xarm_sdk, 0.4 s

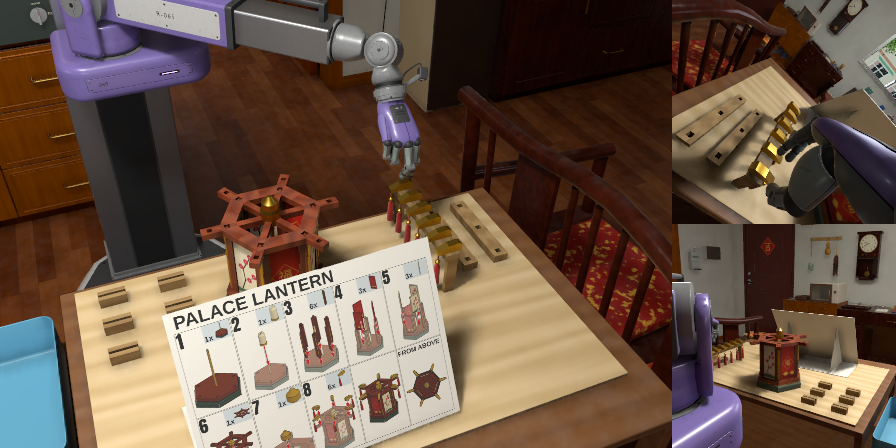R 613 485 967, -6 -6 -100, 100 -2 -6, 38, tips 15 21 122, 23 74 123, 6 74 122, -8 32 78, -18 32 70. Base. Camera 1679 -77 1803, -72 28 -64, 37 93 -1
arm.set_servo_cartesian([613.1, 484.5, 967.2, -176.8, 3.6, 89.2])
arm.set_gripper_position(350)
arm.move_thumb(14.7, 20.6, 122.0)
arm.move_index(23.3, 73.8, 123.1)
arm.move_middle(6.1, 73.9, 122.4)
arm.move_ring(-8.4, 31.6, 77.9)
arm.move_little(-18.4, 31.9, 70.2)
base.move(0.0, 0.0, 0.0)

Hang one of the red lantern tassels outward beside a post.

arm.set_servo_cartesian([612.3, 487.3, 953.1, -176.6, 3.2, 89.9])
arm.set_gripper_position(349)
arm.move_thumb(14.6, 20.4, 122.0)
arm.move_index(23.3, 74.1, 122.9)
arm.move_middle(6.1, 73.9, 122.5)
arm.move_ring(-8.4, 31.5, 77.6)
arm.move_little(-18.2, 32.1, 70.6)
base.move(0.0, -0.1, 0.0)
